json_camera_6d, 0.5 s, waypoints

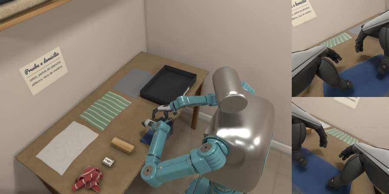R 93 156 1509, -24 84 48, -84 -43 33, 76, tips 15 1 124, 21 92 126, 4 92 126. L 40 206 1458, 13 44 89, 84 43 -33, 74, tips 15 -3 124, 21 -91 125, 4 -92 125. Base. Camera 2006, -6 -73 -68
{"right": {"position": [0.093, 0.156, 1.509], "rotation": [-0.490, 0.326, -0.808, -0.838, -0.431, 0.334], "gripper": 0.076, "thumb": [0.015, 0.001, 0.124], "index": [0.021, 0.092, 0.126], "middle": [0.004, 0.092, 0.126]}, "left": {"position": [0.040, 0.206, 1.458], "rotation": [0.530, -0.789, 0.310, 0.838, 0.433, -0.333], "gripper": 0.074, "thumb": [0.015, -0.003, 0.124], "index": [0.021, -0.091, 0.125], "middle": [0.004, -0.092, 0.125]}, "base": [0.000, 0.000, 0.000]}

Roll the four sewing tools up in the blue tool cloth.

{"right": {"position": [0.093, 0.163, 1.516], "rotation": [-0.497, 0.322, -0.806, -0.839, -0.415, 0.351], "gripper": 0.071, "thumb": [0.015, 0.005, 0.124], "index": [0.021, 0.091, 0.126], "middle": [0.004, 0.091, 0.126]}, "left": {"position": [0.039, 0.213, 1.467], "rotation": [0.524, -0.793, 0.311, 0.839, 0.419, -0.346], "gripper": 0.074, "thumb": [0.015, -0.002, 0.124], "index": [0.021, -0.091, 0.125], "middle": [0.004, -0.091, 0.125]}, "base": [0.000, 0.000, 0.000]}
